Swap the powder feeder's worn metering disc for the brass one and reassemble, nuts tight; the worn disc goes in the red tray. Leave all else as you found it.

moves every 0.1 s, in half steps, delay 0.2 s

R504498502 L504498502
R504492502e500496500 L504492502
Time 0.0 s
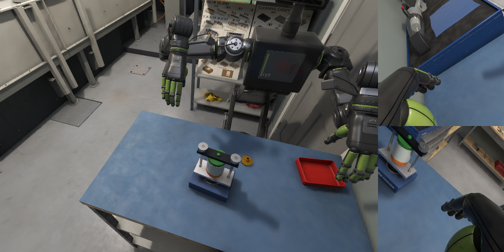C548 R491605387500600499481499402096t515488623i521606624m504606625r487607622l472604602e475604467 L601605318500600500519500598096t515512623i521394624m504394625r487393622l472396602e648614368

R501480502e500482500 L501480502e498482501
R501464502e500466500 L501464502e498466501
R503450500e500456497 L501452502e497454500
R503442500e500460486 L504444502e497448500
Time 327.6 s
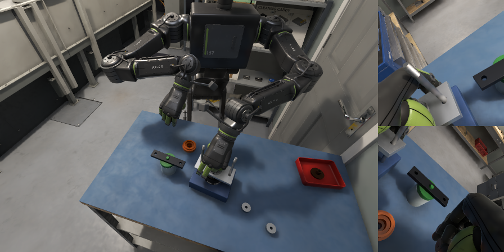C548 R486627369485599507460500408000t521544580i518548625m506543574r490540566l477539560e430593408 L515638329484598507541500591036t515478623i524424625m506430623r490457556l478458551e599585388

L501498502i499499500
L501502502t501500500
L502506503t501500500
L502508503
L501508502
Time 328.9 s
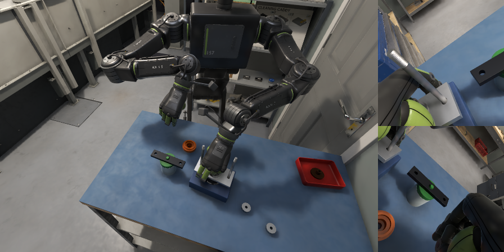C548 R486627369485599507460500408000t521544580i518548625m506543574r490540566l477539560e430593408 L515643329484598507541500591040t515480622i524422625m506428623r490457556l478458551e598588388

L501498502t500502501i500497500m500496501r500500501l500500501
Lt500514502i500487501m500486502r500502503l501502503
L502500503t500517502i500485500m500485502r500501503l501503504
Lt500515501i500490500r500502506l501502506e496494498
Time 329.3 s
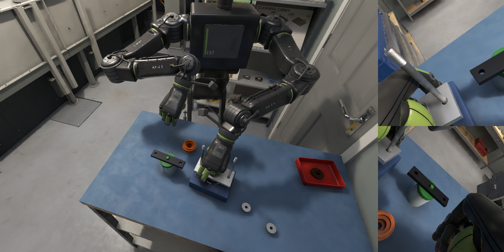C548 R486627369485599507460500408000t521544580i518548625m506543574r490540566l477539560e430593408 L515643329484598507541500591041t515481623i524422625m506428623r490457556l478458551e598588388

Lt500505500i500500499m500495500r500500505
Lt501499500i500503500m500498500r500501504
Lr500500504l500500502
Lr500500505
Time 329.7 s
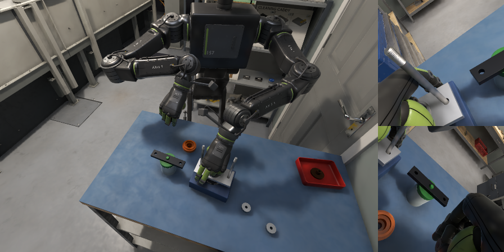C548 R486627369485599507460500408000t521544580i518548625m506543574r490540566l477539560e430593408 L515643329484598507541500591071t514497625i524409625m506413625r490459562l479461557e598587388

Lr500500505
Lr500500505
Ll501500501
hold
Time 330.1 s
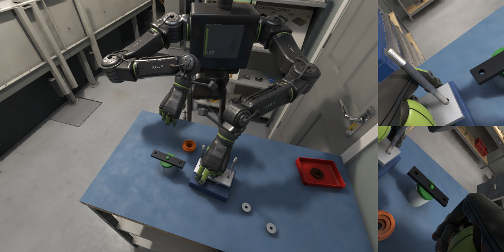C548 R486627369485599507460500408000t521544580i518548625m506543574r490540566l477539560e430593408 L515643329484598507541500591068t515495625i524411625m506412625r490460567l478461559e598587388

Lr501500501
Rt500501508i499509503m500500504 Lr501499499
Rt498492529i500528505m499504522
Rt496468542i501544502m498527543l501500500 Lr500499498
Rt495449534i506547498m499552545
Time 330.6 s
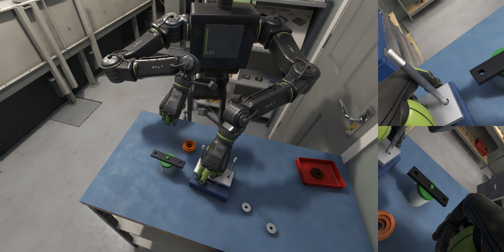C548 R486627369485599507460500408000t521544582i517549625m506543575r490540566l477539560e430593408 L515643329484598507541501591068t515495625i524411625m506412625r491460569l479461560e598587388

Rt496453516i506531496m500557528 Lr500500498
Rt498470501i505520495m502537508l501500500
Rt499487498m502518500 Lr499501498
hold
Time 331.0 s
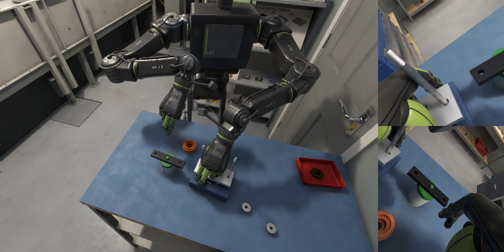C548 R486628369485599507460500408076t516501625i521595627m505588625r490540566l478539560e430593408 L515643329484598507541500591068t515495625i524411625m506412625r491459568l479461560e598587388

Ri501506498
hold
hold
hold
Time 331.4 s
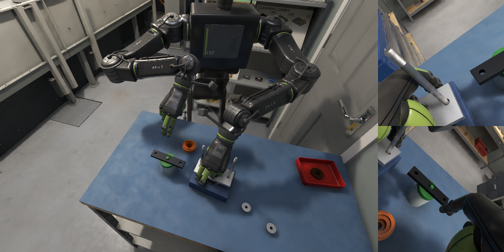C548 R486627369485599507460500408096t515488623i523602626m507606625r490540566l479539560e430593408 L515643329484598507541500591068t515495625i524411625m506412625r490460566l479461560e598587388

hold
hold
Lr501500499
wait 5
R521506495t500509501i500496500m500495500e512492486 L502478503t500501500i500499500m500499500
R541518486500498500500i500496500e529486472 L502456503
R561540479t500507501i500497500m500495500e544484462 L503442500r499500500
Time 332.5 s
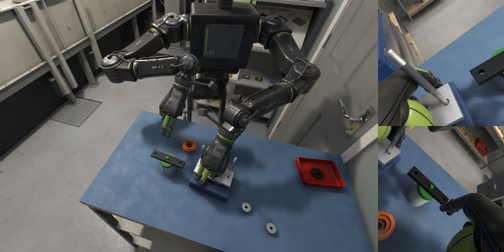C548 R486627369485599507460500408096t515488623i524604625m507606625r490540566l479539560e430593408 L515643329484598507541500591068t515495625i524411625m506412625r491460566l479461560e598587388

R569562476500498500500i500501499m500495500e554488459 L503440500m500499500
R555564481500498500500i500503498e550504470 L501438502
R535554487i501504498e533518484 L502440503
R518532497t500504501i501507498l500500499 L501438504
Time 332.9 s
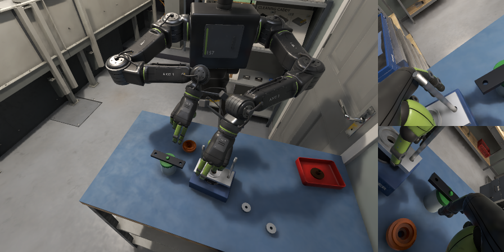C548 R497636364485599507461501408086t515496624i523595627m507600625r490540566l479539560e440590400 L515633329484598507541500591070t515495625i524411625m506411625r490460566l479461560e599581388

Rt500510501i500504499m500496500r500501498l500500498 L500438503
Rt500499500i500504498m499500500r500501500l501500500 L500440503
Rm500501500r500500501 L501440502
R501498502m500502500l500500501 L501440502
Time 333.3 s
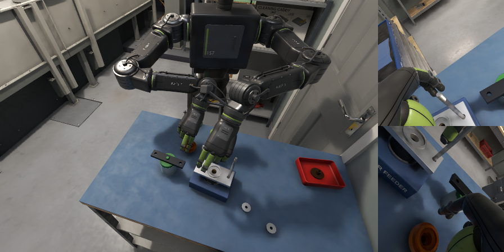C548 R502644362485599507461501408079t515502625i523597627m506596625r490540565l478539559e444593398 L515618329484598507541500591070t515495625i524411625m506411625r490460566l479461560e599573388

Rt500498500 L505442504500498500500
Ri501504498 L530450511498492497500e522466507
Rt500501500i501506498 L558458520498486494500
Rt500511501i500504499m500495500r500500499l501500499 L584470526499482496500
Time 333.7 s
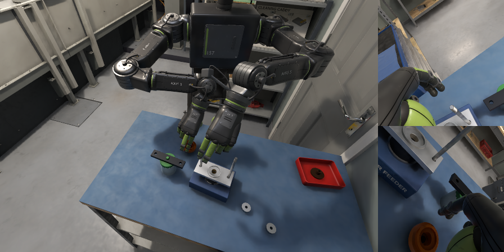C548 R502644362486599507461501408085t515496624i523595627m506597625r490540566l479539560e444593398 L515607329484598507540500592070t515495625i524411625m506411625r490460566l479461560e599569388

Rt501523501i500497501m500489500r500500497l501500497 L597480530499480496500
Rt501533499i499490501m500484499 L601484529498478494500
Rt500491499i500502498m500505500r500500501l500500501 L601486529500480493500e572480530
Ri501506497r500500502l500500502 L600484530500480493500
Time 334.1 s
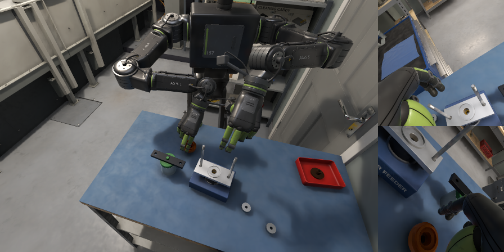C548 R502644362486599507461501408073t515506625i523596627m506593625r490540565l479539559e444593398 L531601334487599503528501596070t515495625i524411625m506411625r490460566l479461560e613563391

L598482531500480493500
Rt500490499 L600484530500480493500
Ri500502499 L600486530503480493500
L600484530503480493500
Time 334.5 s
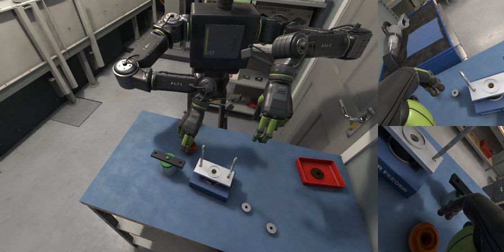C548 R502644362485599507461501408083t515498625i524596626m506597625r490540566l479539559e444593398 L556597341492600500511501599070t515495625i524411625m506411625r490460566l479461560e633560401

L598484528500480493500e555492547
L597484530500480493500
L594484529503480493500
L584486526503482493500
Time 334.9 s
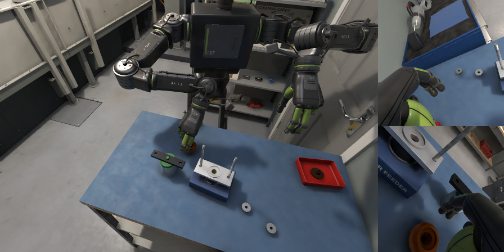C548 R502644362485599507461501408086t515496625i524597625m506597625r490540566l479539559e444592398 L576595346496600499497501600070t515495625i524411625m506411625r490460566l479461560e643559409

L571488521501486494500
L541492513499492496500
hold
hold
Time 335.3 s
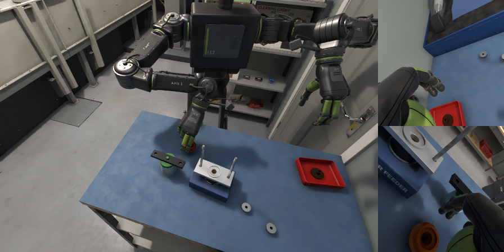C548 R502644362485599507461501408086t515496625i524597625m506597625r490540566l479539559e444592398 L594592351500600500484500599070t515495625i524411625m506411625r490460566l479461560e653560419

hold
hold
hold
L498498504
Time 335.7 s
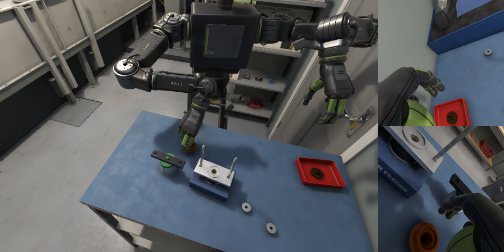C548 R502644362485599507461501408086t515496625i524597625m506597625r490540566l479539559e444592398 L596592351501600500483501599070t515495625i524411625m506411625r490460566l479461560e653560420

R497498502 L495498503
hold
hold
hold
R498518501t500511500i500488500m500488500
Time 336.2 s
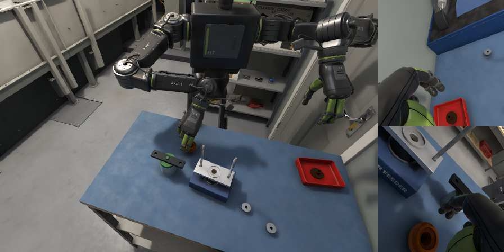C548 R502644362485599507461501408086t515496625i524597625m506597625r490540566l479539559e444592398 L596592352501600500483501599070t515495625i524411625m506411625r490460566l479461560e653560420

R496538501
R496544501t500510500i500489500m500488500
R497534502t500509500i500489500m500488500
R500518503t500510500i500488500m500488500
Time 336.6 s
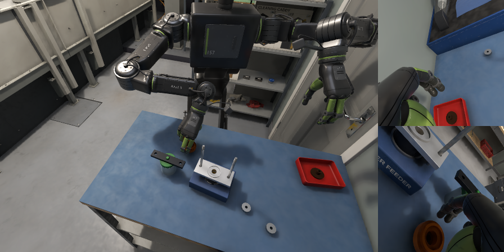C548 R502650362485599507461501408066t515506625i524586626m506587625r490540566l479539559e444595399 L596592352501600500483501599070t515495625i524411625m506411625r490460566l479461560e653560420

Rt500509500m500495500
R500500503t500498500i500499500
Rt501503499i500499499m500499499
Rt501508499i499497499m500496499r500500497l501500497
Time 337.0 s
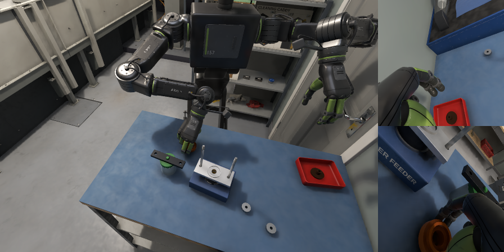C548 R502653362485599507461501408052t515511625i524578626m506578626r490540566l479539559e444597400 L596592352501600500483501599070t515495625i524411625m506411625r490460566l479461560e653560420

hold
Rt501509500i499494500m500495500r500500497
Rr500500497l501500497
Rm500495499r500500497
hold
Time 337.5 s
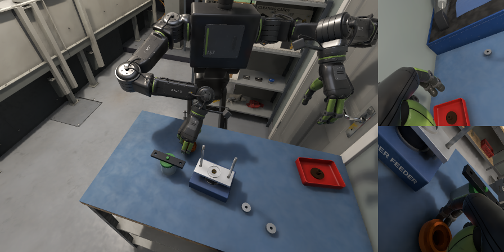C548 R502654362485599507461501408051t515512624i523578625m506578625r490540563l479539557e444597400 L596592352501600500483501599070t515495625i524411625m506411625r490460566l479461560e653560420

Rt500509499r500500497l500500498
hold
R498494501
R504470499r500501498l500501498
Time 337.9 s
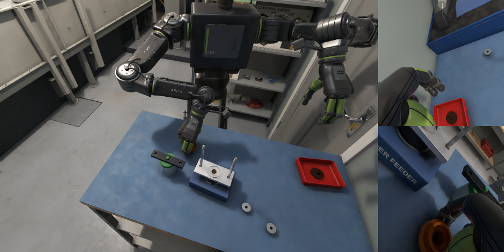C548 R502654362485599507461501408051t515511625i523578626m506577625r490539559l479539554e444597400 L596592352501600500483501599070t515495625i524411625m506411625r490460566l479461560e653560420

R514444495
R534424489e530460474
R549416483i500495499r499501499l500501499e550432463
R558412478e558406461
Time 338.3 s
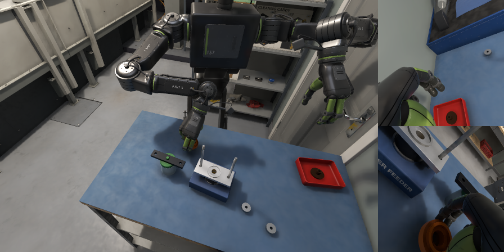C548 R505644361486599507461501408051t515511624i523578626m506577625r491540557l479540552e447592397 L595592352501600500483501599070t515495625i524411625m506411625r490460566l479461560e653560420

R560414477e561396469 Le497492500
R557414477r500502499l500501500e562394481
R552414470500502500500e562398491
R540426450e560432495
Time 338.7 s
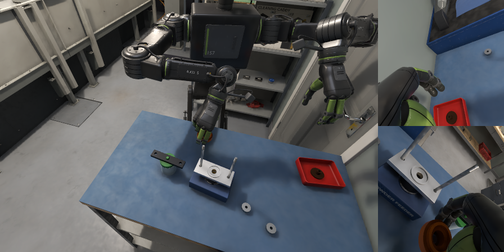C548 R517627356485599507461501408051t515511624i524577625m506577625r490541557l478541551e457577391 L596592352501600500483500599070t515495625i524411625m506411625r490460566l479461560e653559420

R529440426e547466497
R510466410e537490496
R494490404
R486526414
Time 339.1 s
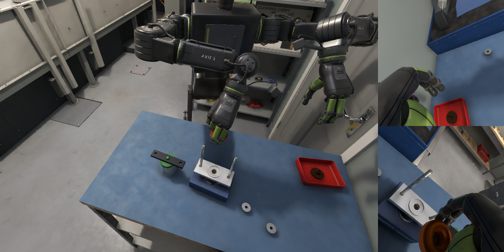C548 R525613343485599508460501408051t515511624i524577625m506577625r490543556l478542551e469561389 L596592352501600500483501599070t515495625i524411625m506411625r490460566l479461560e653559420

R484556433
R489568464
R493562490497500500500
R496538501
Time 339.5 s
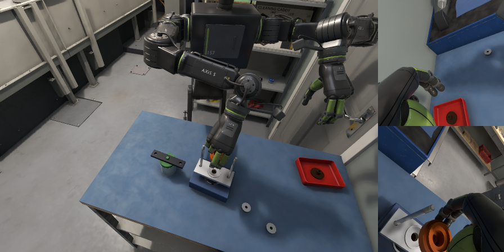C548 R523622325485599508460501408051t515511624i524577625m506577625r490543556l478542551e476568388 L596592351501600500483500599070t515495625i524411625m506411625r490460566l479461560e653559420

R495512503
hold
hold
hold
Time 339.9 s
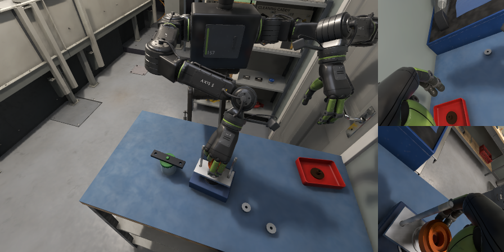C548 R523627325485599507460501408051t515511624i524577625m506577625r490543556l478542551e476571387 L596592352501600500483501599070t515495625i524411625m506411625r490460566l479461560e653559420

Rt502509499
hold
R497498502
hold
R497498502
hold
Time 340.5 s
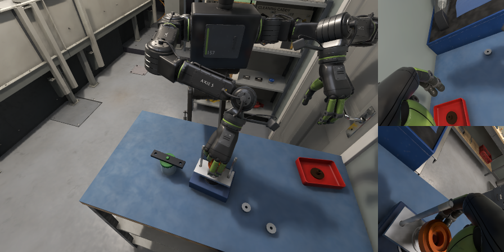C548 R523627325485599507460501408051t516511624i524578625m506577625r490543556l478542551e476571387 L596592352501600500483501599070t515495625i524411625m506411625r490460566l479461560e653559420

hold
R497500502t500510500
R497504502
R496506501
R496506501
R497508502
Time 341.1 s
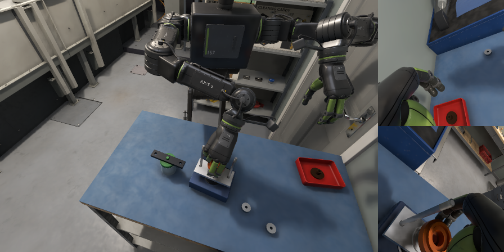C548 R523628325485599507460501408051t516511625i524578625m506577625r490543556l478542551e475571387 L596592352501600500483501599070t515495625i524411625m506411625r490460566l479461560e653559420

R497508502
R494508502
R494506502
R497506502
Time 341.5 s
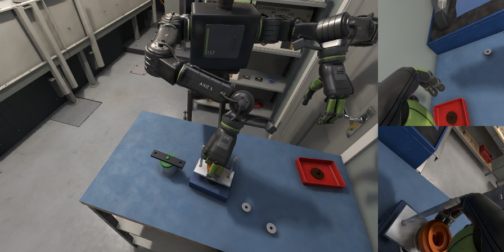C548 R522630324485599507460501408051t516511625i524578625m506577625r490543556l478542551e475572387 L596592352501600500483501599070t515495625i524411625m506411625r490460566l479461560e653559420

R498504501t499509499
R498504501
R497504502
R498504504
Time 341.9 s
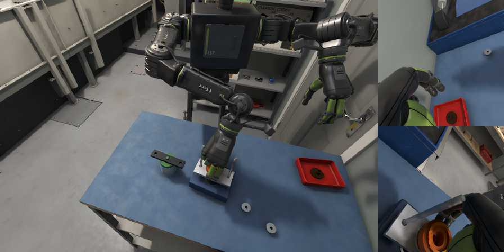C548 R522632324485599507460501408051t515511625i524577625m506577625r490543556l478542551e475573387 L596592352501600500483501599070t515495625i524411625m506411625r490460566l479461560e653559420

R498506504
hold
R497496502
hold
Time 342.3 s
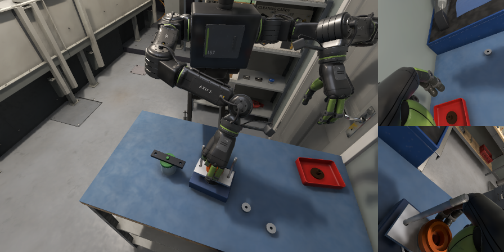C548 R522633324485599507460500408051t515511624i524578625m506577625r490543556l478542551e475574387 L596592352501600500483501599070t515495625i524411625m506411625r490460566l479461560e653559420

hold
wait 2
Rt501509500
hold
hold
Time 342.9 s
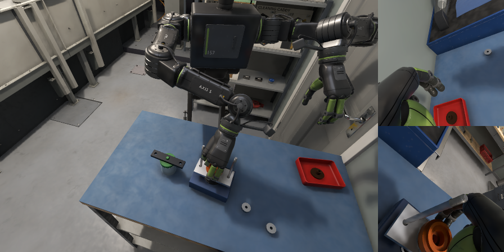C548 R522632324485599507460501408051t515511624i524578625m506577625r490543556l478542551e475574387 L596592352501600500483501599070t515495625i524411625m506411625r490460566l479461560e653559420

R500500503
hold
R501500502
R500502503
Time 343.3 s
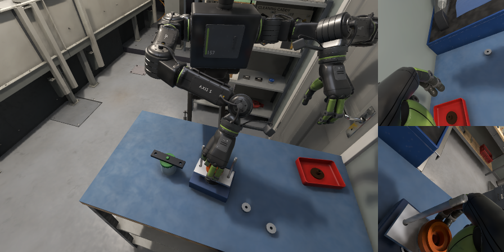C548 R522632324485599507460501408051t515511625i524578625m506577625r490543556l478542551e475574387 L596592352501600500483501599070t515495625i524411625m506411625r490460566l479461560e653559420

R498504504
hold
Rt502510500
hold
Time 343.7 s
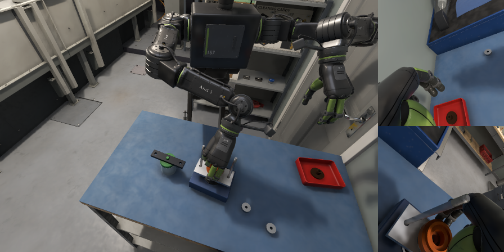C548 R522633324485599507460500408051t515511625i524578625m506577625r490543556l478542551e476574387 L596592352501600500483501599070t515495625i524411625m506411625r490460566l479461560e653559420

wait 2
R498500501
hold
R501502502
hold
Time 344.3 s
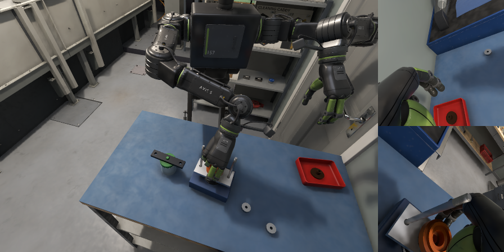C548 R522633324485599507460501408051t515511625i524577625m506577625r490543556l478542551e476574387 L596592352501600500483501599070t515495625i524411625m506411625r490460566l479461560e653559420

hold
R500502503
R500504503
hold
hold
R498498501
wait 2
